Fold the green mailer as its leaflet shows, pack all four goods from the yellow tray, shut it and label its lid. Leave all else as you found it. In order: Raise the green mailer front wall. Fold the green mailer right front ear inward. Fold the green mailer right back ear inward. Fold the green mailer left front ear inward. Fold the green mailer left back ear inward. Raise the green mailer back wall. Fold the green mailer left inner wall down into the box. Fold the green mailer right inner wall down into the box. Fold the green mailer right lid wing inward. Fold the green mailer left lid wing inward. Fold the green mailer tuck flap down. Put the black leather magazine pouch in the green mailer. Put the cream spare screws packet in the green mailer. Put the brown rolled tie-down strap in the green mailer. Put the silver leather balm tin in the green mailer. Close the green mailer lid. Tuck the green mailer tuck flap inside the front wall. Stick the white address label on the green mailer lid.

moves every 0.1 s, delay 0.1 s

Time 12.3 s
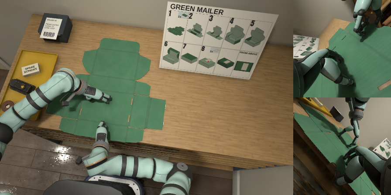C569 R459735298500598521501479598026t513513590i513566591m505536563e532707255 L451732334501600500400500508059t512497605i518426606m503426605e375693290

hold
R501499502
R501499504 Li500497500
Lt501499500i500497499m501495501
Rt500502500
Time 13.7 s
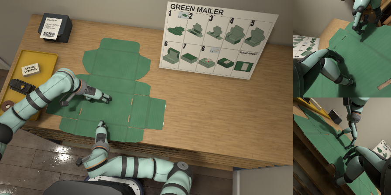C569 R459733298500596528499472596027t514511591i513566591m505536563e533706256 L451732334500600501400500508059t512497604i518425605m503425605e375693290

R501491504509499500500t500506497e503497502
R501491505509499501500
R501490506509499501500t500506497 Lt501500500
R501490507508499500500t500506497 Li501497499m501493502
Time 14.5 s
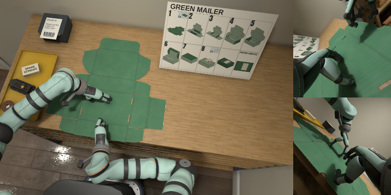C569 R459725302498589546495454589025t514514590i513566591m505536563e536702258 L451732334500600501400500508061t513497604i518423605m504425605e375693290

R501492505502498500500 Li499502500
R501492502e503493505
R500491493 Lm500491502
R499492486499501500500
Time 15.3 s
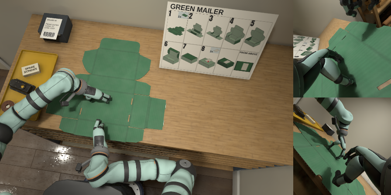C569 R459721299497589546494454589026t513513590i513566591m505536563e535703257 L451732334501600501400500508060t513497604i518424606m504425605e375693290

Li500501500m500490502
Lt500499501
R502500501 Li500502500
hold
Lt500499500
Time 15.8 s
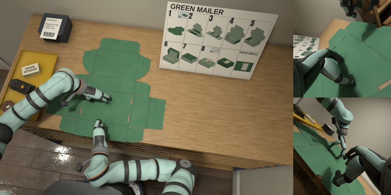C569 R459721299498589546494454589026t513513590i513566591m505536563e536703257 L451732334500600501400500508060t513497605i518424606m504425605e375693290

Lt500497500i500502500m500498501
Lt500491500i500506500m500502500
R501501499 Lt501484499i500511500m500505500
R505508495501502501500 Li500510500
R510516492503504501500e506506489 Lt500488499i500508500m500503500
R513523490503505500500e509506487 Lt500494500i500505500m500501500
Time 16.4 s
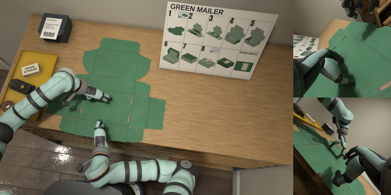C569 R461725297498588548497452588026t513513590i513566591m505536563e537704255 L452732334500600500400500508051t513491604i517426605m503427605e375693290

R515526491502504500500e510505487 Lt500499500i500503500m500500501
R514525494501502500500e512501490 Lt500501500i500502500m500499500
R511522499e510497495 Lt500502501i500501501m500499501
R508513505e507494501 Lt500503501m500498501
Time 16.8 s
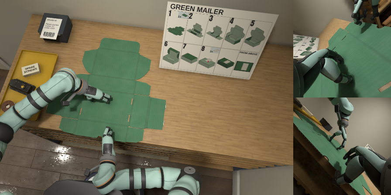C569 R467735294500586550501450586026t513513590i513566591m505536563e542705250 L452732334499600500400499508051t513490604i517426605m503427604e376693290

R505503509e504494504 Li501500501
R503499509e502496504 Lt500505500
R501498507e500497504
R500496504e500498503 Li500499500
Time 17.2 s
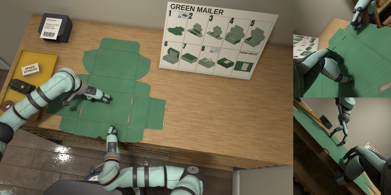C569 R469737298500587550501450587026t513513590i513566591m505536563e543703252 L452732334499600500400499508051t513490605i517426606m503427605e376693290

R500493501e500499501
R500492500e500499501
R499492501e500499501
R500492503e500498502 Lt500506500
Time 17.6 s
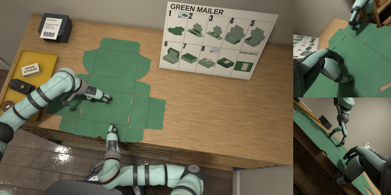C569 R469734298500587550501450587026t513512591i513566591m505536563e543702253 L452732334499600500400499508051t513490605i517426605m503427605e375693290

R500491504e500497503
R501491506t499501499e501496503
R502491508t499502499e502495504
Re501496503
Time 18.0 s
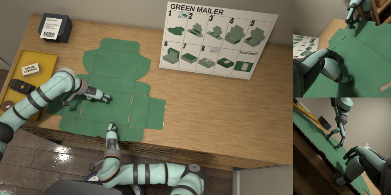C569 R470731300500587550501450587027t514511591i513566591m505536563e544701254 L452732334499600500400499508051t513490605i517426605m503427605e376693290

Rt499503499 Li501499500
Rt500503499
hold
R501497502t499503498
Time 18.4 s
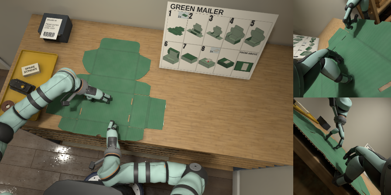C569 R470731300500586550501450586027t514512591i513566591m505536563e544700254 L452732334499600500400499508051t513490605i517426605m503427605e376692290

R503492505t499504498
R505487507
R507484509
R508483511
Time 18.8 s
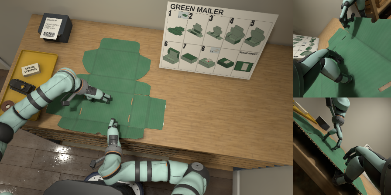C569 R472726303500587550501450587025t515513590i513566591m505536563e546698255 L452732334499600500400499507051t513490605i517426605m503427605e376692290

R509485514e508485508
R510487516498500500500t497502499e509483509
R511490519492500500500e509481510
R510494521487500500500e507478512
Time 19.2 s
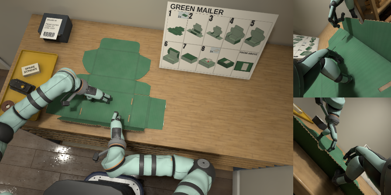C569 R476722310500590543501457590025t515514590i513566591m505536563e550692258 L452732334499600500400499507051t513490605i517426605m503427605e376693290

R510498522486500500500e506477512
R510500522486500500500
R508503522486500500500t498501499
R505506520486500500500
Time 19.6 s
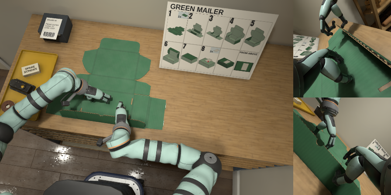C569 R479723318500597523501477597025t514514590i513566591m505536563e551683263 L452732334499600500400499507051t513490605i517426605m503427605e376693290

R503507517488500500500
R502507514490500500500t499501499
R502507511492500500500
R501505508494500500500t501500500
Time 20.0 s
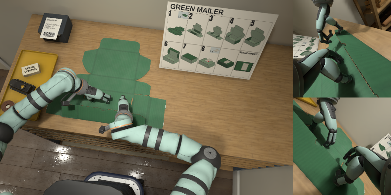C569 R480726322499600510501490600025t513514590i513566591m505536563e550680267 L452732334499600500400499507051t513490605i517426605m503427605e376693290

R501503505
Rt502500500
hold
Rt502501499
R500501500502500500500t503501499
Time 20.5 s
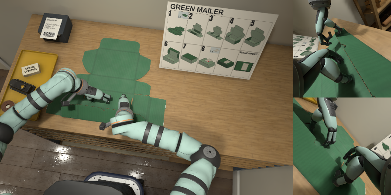C569 R481726323499600507501493600026t515512590i513566591m505536563e549679267 L452732334499600501400499507051t512490605i517426605m503427605e376693290

R498495488510500499500
R494488474519500499500e507514486
R488486462526500500500t501500500e502525482
R485485458527500500500e495534480
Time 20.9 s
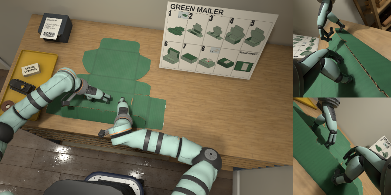C569 R479722316500596527500473596025t517514590i513566591m505536563e551685262 L452732334499600500400499508051t513491605i517426605m503427605e375692290

R488477470518501500500t498499501e493524488
R494471487508501500500t496499501
R498480497
hold
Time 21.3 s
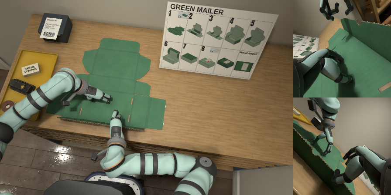C569 R475712306500588548501452588025t514513590i513566591m505536563e549691259 L452732334499600500400499508051t513491605i517426605m503427605e376692290

hold
hold
R499499500
R501499500499498500500
R509501498494491499500
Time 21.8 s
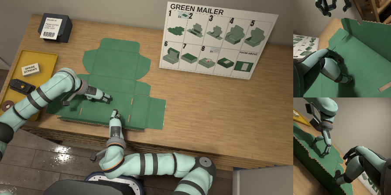C569 R475712306500588547500453588026t514513591i513566591m505536563e550691259 L452732334499600500400499508051t513491605i517426605m503427605e376692290

R519504495489483497500 L497511499
R527506493484477496500
R530508492482474496500
R524517494485478498500
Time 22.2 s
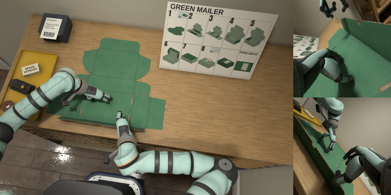C569 R486715302494596527469473591026t514513591i513566591m505536563e568667253 L452732334499600500400499508051t513491605i517426605m503427605e375692290

R516527497489485499500e513481487
R508531499494492499500e503500495
R503527502
R503512511499496500500
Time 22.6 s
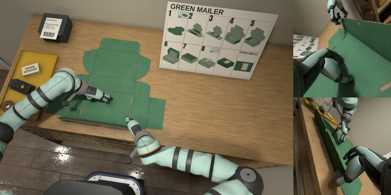C569 R490728301492598516456482588026t514513591i513566591m505536563e570666249 L452732334499600500400499508051t513491605i517426605m503427605e375692290

R504497519499492500500
R501491520500486500500
R495491517500481500500
R491491516500478500500
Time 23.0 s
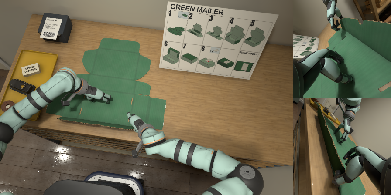C569 R491726309489598514439483577026t514512591i513566591m505536563e569657254 L452732334499600500400499508051t513491605i517426605m503427605e375692290

R487491516500477500500
R482492514500477500500
R480493511500477500500t499501499
R479494508500479500500
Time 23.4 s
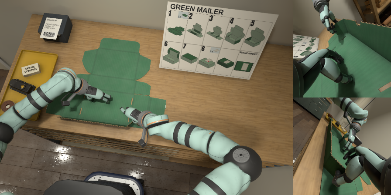C569 R485724314485598510418482554026t513512591i513566591m505536563e557638268 L452732334499600500400499508052t513491605i517426605m503427605e375692290

R478495506500482499500e447460530
R477497501499485499500
R477500497499488499500t500501500
R479502494500491500500t501501500
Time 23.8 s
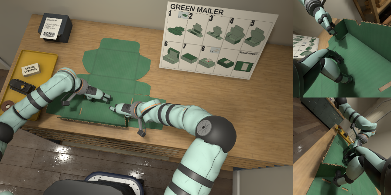C569 R476722315483598506407482531026t513513590i513566591m505536563e538627278 L452732334499600500400499508052t513491605i517426605m503427605e376692290

R481503492500493500500
R484504491499495500500
R488504492
R493502495500500500500
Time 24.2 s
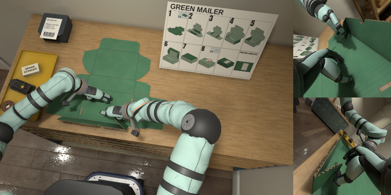C569 R468724312483598504404482522025t513513590i513566591m505536563e534629281 L452732334499600500400499508052t513491605i517426605m503427605e375692290

hold
hold
hold
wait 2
R498499500
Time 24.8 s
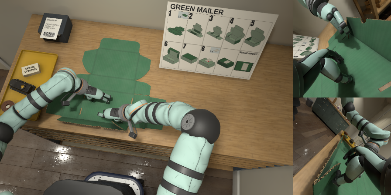C569 R467724311483598504404482522025t513513590i513566591m505536563e535629280 L452732334499600500400499508052t513491605i517426605m503427605e375692290

hold
R499500500
hold
hold
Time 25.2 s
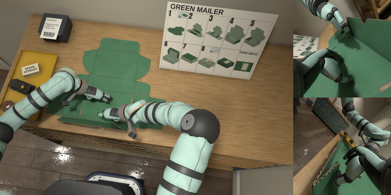C569 R467724311483598504404482523025t513513590i513566591m505536563e535630281 L452732334499600500400499508052t513491605i517426605m503427605e375692290

R513495507500504500500
R525489513500508500500
R527476511500508500500t500499500
R525466508500507500500
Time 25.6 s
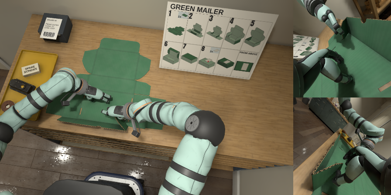C569 R474721314483598505406482530025t513513590i513566591m505536563e540624277 L452732334499600500400499508052t513491605i517426605m503427605e375692290

R530473506500506500500
R537486506500505500500e517488484
R542502506500504500500e522504487
R545514507500503500500e525518490
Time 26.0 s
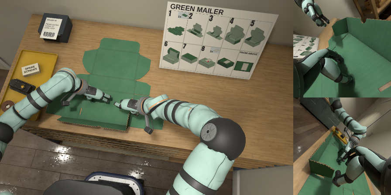C569 R489712317483598508409481538026t513513590i513566591m505536563e547619269 L452732334499600500400499507052t513491605i517426605m503427605e375693290

R546519508500503500500e526524490
R545520508500503500500e526527489
R543522507500503500500e522529489
R539524506500503500500e517529492
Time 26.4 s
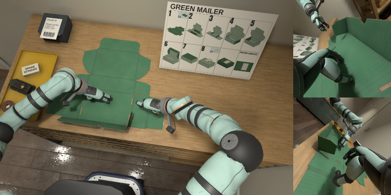C569 R512722320482598508411480542026t513513590i513566591m505536563e559630264 L452732334499600500400499508052t513491605i517426605m503427605e375692290

R524529504e511532497
R509530503
R501522501
R499510500
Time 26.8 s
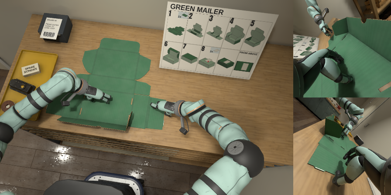C569 R519733321482598508412481543026t513513590i513566591m505536563e561642264 L452732334499600500400499508052t513491605i517426605m503427605e375693290

R498504500
R497502500
R496501501t501500500
R494501501t502500500
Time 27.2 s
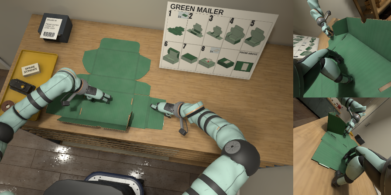C569 R518735321483598509412481543026t513513590i513566591m505536563e561643264 L452732334499600500400499508052t513491605i517426605m503427605e375693290

R492501501
R491501501t502501500
Rt502502500
Rt503504499
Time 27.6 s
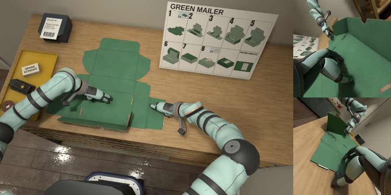C569 R518735322483598509412481543028t513510591i513566591m505536563e561642265 L452732334499600500400499508052t513492605i517427605m503428605e375693290

Rt502504499
R493502501t502505499
hold
R493500500t503506499
R493498499500500502500
R493496499501500503500t503507498
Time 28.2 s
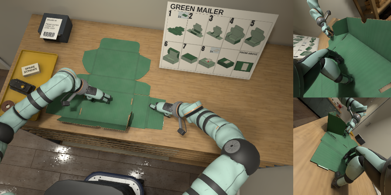C569 R517735321482598509412480543028t513510591i513566591m505536563e561642265 L452732334499600500400499508053t512493605i518427605m503428605e375693290

R494493500t503507498
R494490500501501503500t503507497
R493487501501500504500t503507497
R491487501501500504500t503507497 L497510499
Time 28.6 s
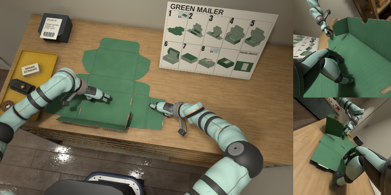C569 R517731321479597510413476543026t514512591i513566591m505536563e563641263 L452732334499600500400499508053t512495605i518428605m503429605e375693290

R490487501502500504500t503507497
R493488501502501504500t500502499
R495488501502501505500t497497501
R495488501502500505500t497495502
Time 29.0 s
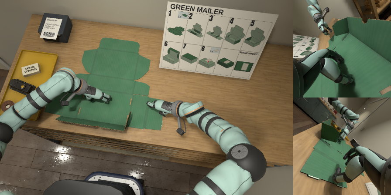C569 R513726322473595513415470542022t515517589i513566591m505536563e564641261 L451732334499600500400499508054t512494605i518427605m503427605e375693290

R494487501502500504500
R492488501502500503500
R490489501501500503500
R490490501
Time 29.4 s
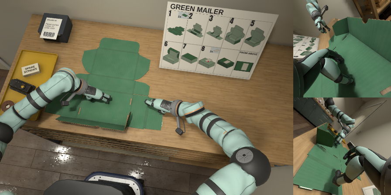C569 R509720322468593516416464542025t513513590i513566591m505536563e565640259 L451732334499600500400499508054t512494605i518427605m503428605e375693290

R493492501
R506494500
R517495498
R513497498
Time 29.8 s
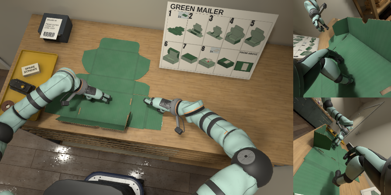C569 R513718322468593516417464542025t513513590i513566591m505536563e566638257 L451732334499600500400499508054t512494605i518427605m503428605e375693290

hold
hold
hold
R502507500499498496500 L498512499
R504516499497495492500
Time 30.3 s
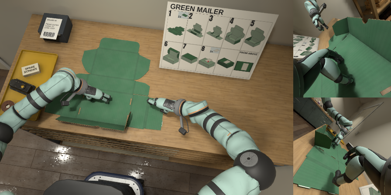C569 R514719321469594515415466541025t513513590i513566591m505536563e566637258 L452732334500600500400500508055t512495605i518427605m503428605e375693290

R505522498495494489500 L498513499
R506524498495494487500
R506522498496494488500
R505519498496495490500
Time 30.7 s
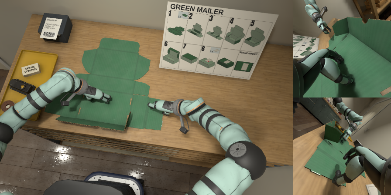C569 R517730320485599506407484534025t513513590i513566591m505536563e560638265 L452732334500600500400500508055t512495605i518427605m503428605e375693290

R502514499497497494500
R499510501e498508503
R498506501
R499503501
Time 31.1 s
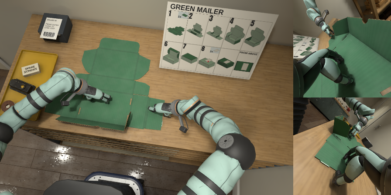C569 R517735320490599503406489532025t513513590i513566591m505536563e558640268 L452732334500600500400500508055t512495605i518427605m503428605e375693290

R499501501
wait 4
R499500500
R499501500
R500501500
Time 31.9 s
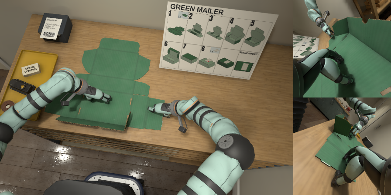C569 R517736320490599503406489532025t513513590i513566591m505536563e558641268 L452732334500600500400500508055t512495605i518427605m503428605e375693290

hold
R500501501
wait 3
R499501500500501500500
R498501500
R497500501
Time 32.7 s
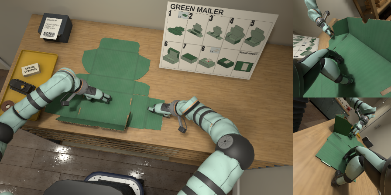C569 R517736320490599503406490533025t513513590i513566591m505536563e558640268 L452732334500600500400500508055t512495605i518427605m503428605e375693290

R496501501500500500500
R496501501
R496501501
R496501501
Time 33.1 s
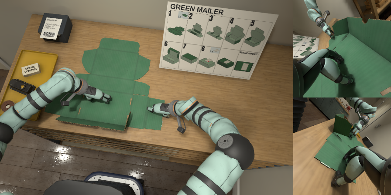C569 R516736320491600504406490533026t513512591i513566591m505536563e557640268 L452732334500600500400500508055t512495605i518428605m503428605e375693290

R495501501
hold
hold
R494500501
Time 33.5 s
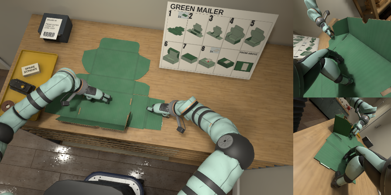C569 R516736320491600504406490533027t513511591i513566591m505536563e557640268 L452732334500600500400500508055t512495605i518428605m503428605e375693290

R493499502500500501500t501503499
R493498501
R493497501500500501500
R493496501500500502500t501505498
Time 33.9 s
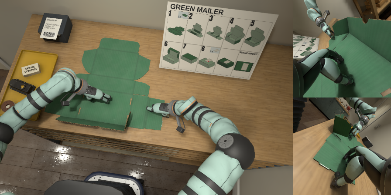C569 R515735320490599504406489533029t513510592i513566591m505536563e557640268 L452732334500600500400500508055t512496605i518428605m503429605e375693290

R493494501t501506498
R493493501501500503500t501507497
R493492501501500503500t502508496
R493492501500500503500
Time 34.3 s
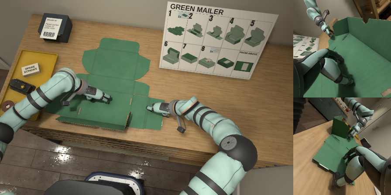C569 R515733320487599506406486532029t513510592i513566591m505536563e559639267 L452732334500600500400500508055t512496605i518429605m503429605e375693290

R493493501500500503500t503508496
R493496501t502508495
hold
Rt502507495
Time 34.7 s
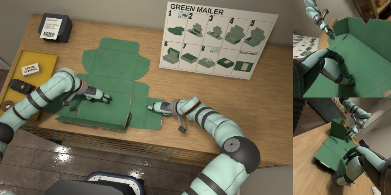C569 R515731320485599506407484532025t515513590i513566591m505536563e559639266 L452732334500600500400500508055t512497605i518430605m503429604e375693290

hold
hold
R492499501500501501500t501505497
R490495501500501502500
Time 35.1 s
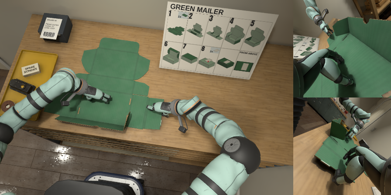C569 R516731320485599506407484532024t515515589i513566591m505536563e560639266 L452732334500600500400500508055t512498605i518430605m503429604e375693290

R489491500501501504500t501504498
R488489500501501505500
R488489501501501506500t501503498
R487489501502500506500t502502498
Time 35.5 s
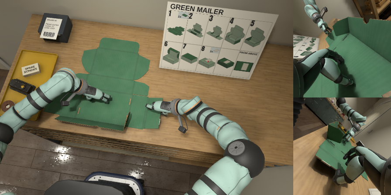C569 R513725320479597508408477533023t515516589i513566591m505536563e561637263 L452732334500600500400500508055t512498605i518430605m503429604e375693290

R486490501502500506500t502501499
R486491502501500506500
R486492502501500504500t503499500
R485493502t503498500
